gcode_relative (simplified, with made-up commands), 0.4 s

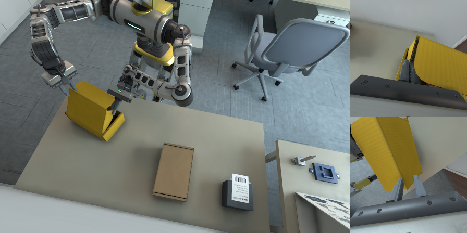R 514 -62 239, 6 4 -100, 99 -11 5, 28. L 468 100 136, 86 5 -50, 10 -99 7, 2. Base. Camera 727 512 916, -45 -16 -88, -49 87 9

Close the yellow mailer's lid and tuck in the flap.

T1 G91 G1 X-12.9 Y56.0 Z-10.9 A-2.3 B2.6 C4.3 S27.9
T2 G91 G1 X0.0 Y0.0 Z0.0 A0.0 B0.0 C0.0 S0.0
